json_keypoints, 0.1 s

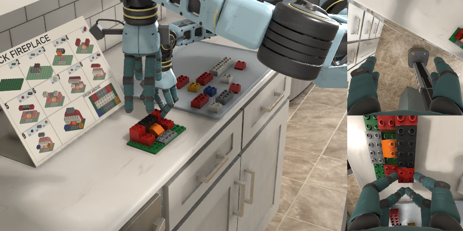R 480 -206 963, 2 -1 -100, 89 -46 2, 25, tips 19 -19 130, 19 22 131, -19 5 131, -19 -4 131. L 453 291 1274, 0 0 -100, 0 -100 0, 112, tips 19 66 131, 19 -66 131, -19 -66 131, -19 66 131. Base. Camera 315 1206 1726, 8 -87 -48, -100 -8 -1
{"right": {"points": [477.5, -205.2, 1083.4, 460.3, -195.8, 963.0, 500.0, -216.2, 964.0], "thumb": [19.0, -18.6, 130.0], "index": [18.6, 22.3, 130.6], "middle": [-18.6, 4.9, 130.7], "ring": [-18.6, -4.4, 130.6]}, "left": {"points": [453.0, 291.0, 1393.6, 452.9, 225.0, 1273.7, 452.6, 356.7, 1273.5], "thumb": [18.6, 66.1, 131.0], "index": [18.6, -66.1, 131.0], "middle": [-18.6, -66.1, 131.0], "ring": [-18.6, 66.1, 131.0]}, "base": [0.0, 0.0, 0.000]}

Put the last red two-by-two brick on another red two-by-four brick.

{"right": {"points": [476.8, -201.3, 1082.9, 466.1, -195.4, 962.6, 492.6, -209.0, 963.3], "thumb": [18.1, 5.2, 118.8], "index": [18.6, -16.8, 108.6], "middle": [-18.6, -31.0, 101.7], "ring": [-18.6, 30.9, 102.7]}, "left": {"points": [452.6, 290.6, 1393.9, 452.4, 224.6, 1274.0, 452.2, 356.3, 1273.8]}, "base": [0.0, -0.1, 0.000]}
